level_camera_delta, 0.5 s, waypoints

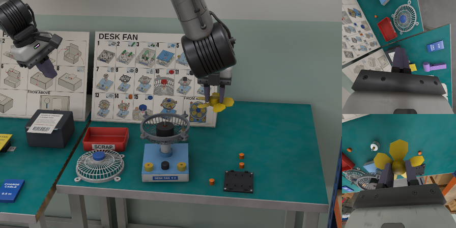R 110 701 1337, 0 100 0, 99 0 -16, 30. L -333 559 1221, 36 92 11, -62 33 -71, 0. Base. Camera 873, -1 49 87, 100 3 0

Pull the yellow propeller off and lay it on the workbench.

R536619522500500499470 L500500500500500500500 B500500500
